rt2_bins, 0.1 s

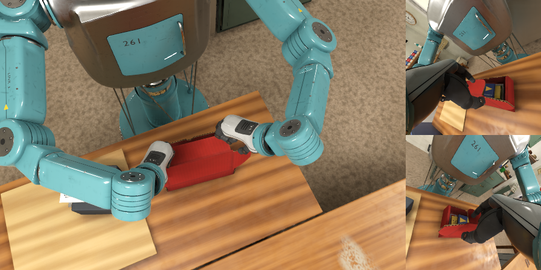R 477 -77 184, 5 6 -100, -80 59 0, 29, tips 15 16 125, 16 77 126, 6 43 75. L 480 92 201, -2 -15 -99, 83 56 -10, 29, tips 15 -16 124, 15 -77 125, 6 -44 74. Base. Camera 705 -64 930, -34 13 -93, 37 93 -1

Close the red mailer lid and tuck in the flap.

0 126 127 126 135 134 125 179 128 128 128 128 128 128 128 128 128 129 129 124 125 131 123 178 128 128 128 128 128 128 128 128 128 128 128 128
